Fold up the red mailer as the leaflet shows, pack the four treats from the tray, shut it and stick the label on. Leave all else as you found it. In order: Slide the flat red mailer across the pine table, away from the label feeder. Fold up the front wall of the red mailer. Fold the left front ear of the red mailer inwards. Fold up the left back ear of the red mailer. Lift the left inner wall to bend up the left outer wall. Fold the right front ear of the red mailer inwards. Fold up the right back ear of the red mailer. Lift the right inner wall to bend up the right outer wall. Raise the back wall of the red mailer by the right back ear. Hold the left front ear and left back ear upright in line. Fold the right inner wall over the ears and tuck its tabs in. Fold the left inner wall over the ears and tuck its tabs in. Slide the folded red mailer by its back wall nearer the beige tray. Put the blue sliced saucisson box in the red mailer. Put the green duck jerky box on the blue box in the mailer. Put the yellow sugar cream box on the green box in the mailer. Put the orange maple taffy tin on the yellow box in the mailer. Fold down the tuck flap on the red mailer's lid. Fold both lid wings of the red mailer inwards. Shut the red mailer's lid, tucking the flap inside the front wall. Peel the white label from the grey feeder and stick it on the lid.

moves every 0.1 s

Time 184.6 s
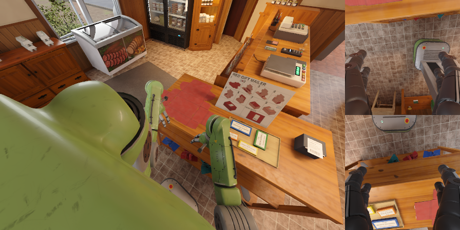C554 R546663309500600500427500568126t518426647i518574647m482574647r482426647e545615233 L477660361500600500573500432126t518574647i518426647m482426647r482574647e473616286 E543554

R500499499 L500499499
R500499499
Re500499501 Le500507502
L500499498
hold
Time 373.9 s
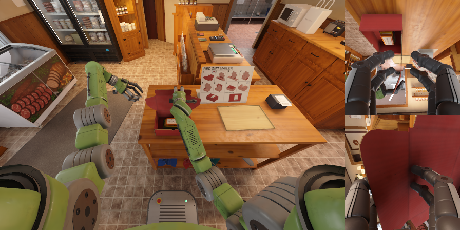C552 R509621387500538592499592462028t518479647i518523647m482523647r482478646e538630268 L447626390572569502500496600030t518523647i518477647m482477647r482523647e427588315 E500552

R501502498520500500500m500496500r500502501
R501501498520500500500r500503501
R502501498520500500500i500496499m500495499
R502501497521500500500i500496499
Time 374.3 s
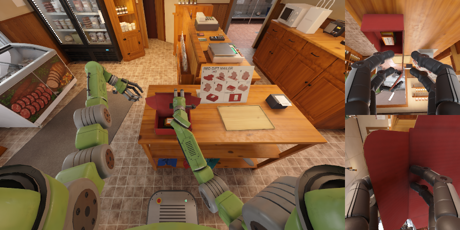C552 R510621387500513599500599487027t518479647i518522647m482522647r482479648e542637259 L447626390572569502500496600030t518523647i518477647m482477647r482523647e427588315 E500552

R501501497521500500500i500496499r500502499
R501501498520500500500m500495499
R501501498520500500500
R501502498518500500500
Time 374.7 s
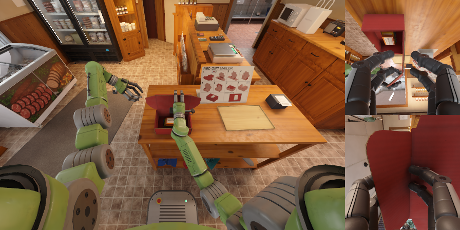C552 R509621386500487599500599513024t518479647i518519646m482519646r482480647e543642256 L447626390572569502500496600030t518523647i518477647m482477647r482523647e427588315 E500552

R501499497506500500500m500499500
R501495496493501500500i500501500r500500499
R501492494485501500500
R501491494483500500500m500501500
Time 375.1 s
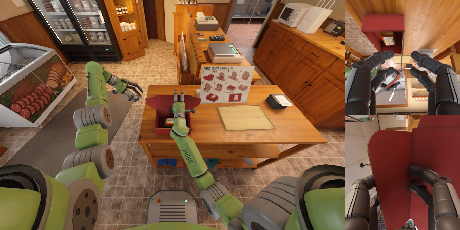C552 R509620384501498600500600502026t518479647i518520646m482520647r482480646e544641254 L447626389572569502500496600030t518523647i518477647m482477647r482523647e427588314 E500552

R501491495483500500500r500499500
R501491495483500500500i500500501
R501490496483500501500i500499500
R501489496482500501500r500499501
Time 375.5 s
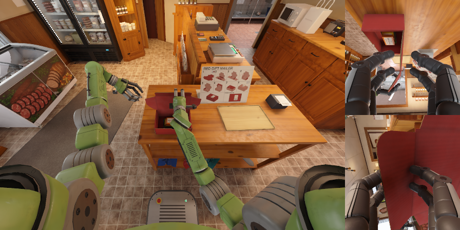C552 R509617383500522598499598478026t518479647i518521647m482520646r482480646e542636258 L447626389572569502500496600030t518523647i518477647m482477647r482523647e427588315 E500552

R501488497482500500500m500501500e489485522
R500487497482500500500i500501500m500501500e488485527
R500488498482500500500i500501500
R501488498483500500500
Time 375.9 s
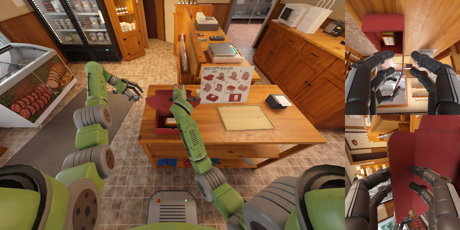C552 R509613382500546589500589454026t518479647i518521647m482521646r482479647e538629267 L447626389572569502500496600030t518523647i518477647m482477647r482523647e427588315 E500552

R502493498489500500500
R502496498
hold
hold
hold
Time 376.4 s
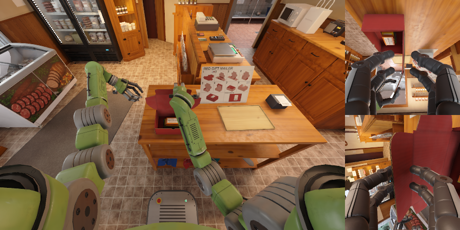C552 R509612381500551586499586449026t518479647i518521647m482521646r482479647e536626271 L447626389572569502500496600030t518523647i518477647m482477647r482523647e427588314 E500552

R501500499
L502498497
hold
hold
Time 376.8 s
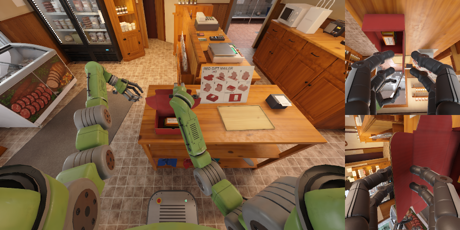C552 R509612382500552586499586448026t518479647i518521647m482521646r482479647e536626271 L447626389572569502500496600030t518523647i518477647m482477647r482523647e427588314 E500552

hold
R501497504496500500500t500505500i500495500m500495500r500506500
R501495509493500500500
R501495507495500500500t500505500i500495500r500506500
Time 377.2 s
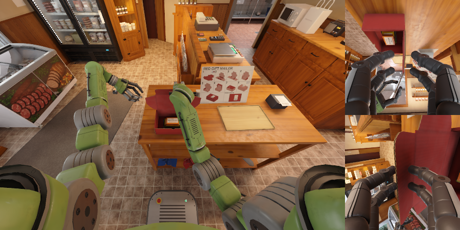C552 R509611384500557582500582443018t518483647i518517647m482517646r482483647e535623275 L447626389572569502500496600030t518523647i518477647m482477647r482523647e427588314 E500552

R501498502t500505500i500495500m500495500r500506500
Rt500505500i500495500m500495500r500506500
Rt500505500i500495500m500495500r500506500 L502498497
Rt500505500i500495500m500495500r500506500
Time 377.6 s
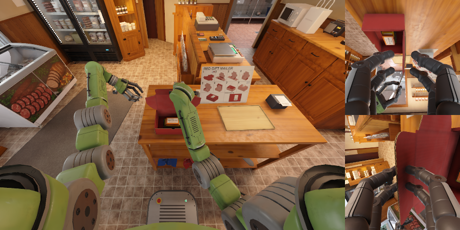C552 R509611384500557582500582443007t518489647i518512647m482512647r482490647e535622276 L447626389572569502500496600030t518523647i518477647m482477647r482523647e427588314 E500552

Rt500505500i500495500m500495500r500506500
Rt500505500i500494500m500495500r500505500
R501500499t500503498i500495498m500495498r500506497
R501503498t500508495i500487493m500488494r500513493
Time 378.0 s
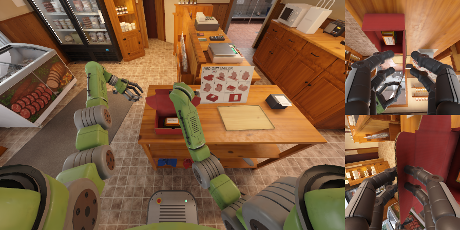C552 R509611384500557582500582443003t518491647i518510647m482510647r482492647e535622276 L447626389572569502500496600030t518523647i518477647m482477647r482523647e427588314 E500552

R501506496502500500500t500513493i500481489m500481490r500520489
R501509495507500500500i500481490r500520489
R501512494512500500500t500512494
R501516493515500500500i500483492
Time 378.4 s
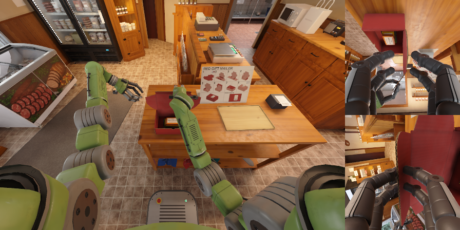C552 R509614383500547588499588453000t518493646i518508646m482508645r482494646e536627271 L447626389572569502500496600030t518523647i518477647m482477647r482523647e427588314 E500552

R502518493515500500500
R502520494515500500500
R501522496515500499500
R502523498515500499500
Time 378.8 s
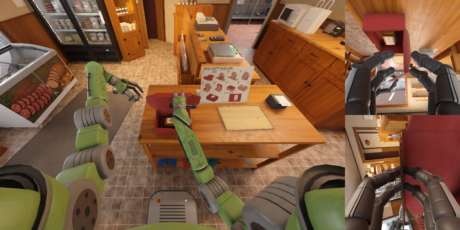C552 R509620381501527596500596473000t518494645i518508646m482508646r482494645e541635260 L448626389572569502500496600030t518523647i518477647m482477647r482523647e427588315 E500552

R502523499515500500500
R502523501516500500500
R502522502517500500500
R502522505518500499500t500509496i500482490m500482491r500517492
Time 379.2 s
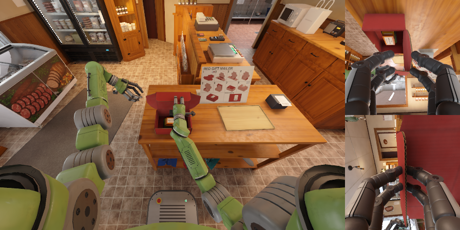C552 R510627382501504600499600496000t518495644i518508646m482508646r482495645e545641253 L448626389572569502500496600030t518523647i518477647m482477647r482523647e427588315 E500552

R502522507518500499500
R502522509518500500500
R502520508515500500500
R502509500503499500500
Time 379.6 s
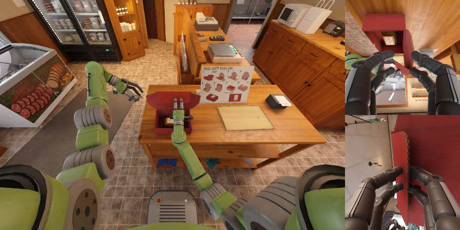C552 R510633385501481598499598519000t518495644i518509646m482509646r482494645e544646254 L448626389572569502500496600030t518523647i518477647m482477647r482523647e427588315 E500552

R502497491490500499500i500481489m500481489r500517492
R502491487485500499500
R501490488486500500500
R501491490487500500500
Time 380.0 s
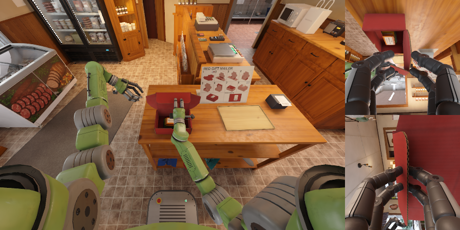C552 R510629381500499600499600501000t518495644i518508646m482509646r482495645e545644251 L448626389572569502500496600030t518523647i518477647m482477647r482523647e427588315 E500552

R501491491487500500500
R502487492485500500500
R501484492484500500500
R501487494488499499500t500508497i500480489m500480489r500515493
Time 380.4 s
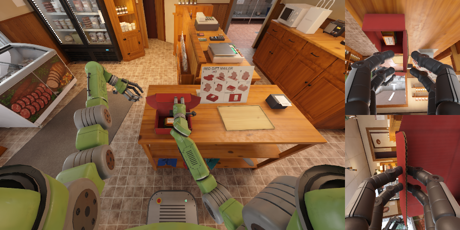C552 R510625378500519598500598481000t518495644i518508646m482508646r482495645e545640252 L448626389572569502500496600030t518523647i518477647m482477647r482523647e427588314 E500552

hold
R501498499
hold
Rt500506498i500484492m500484492r500513495
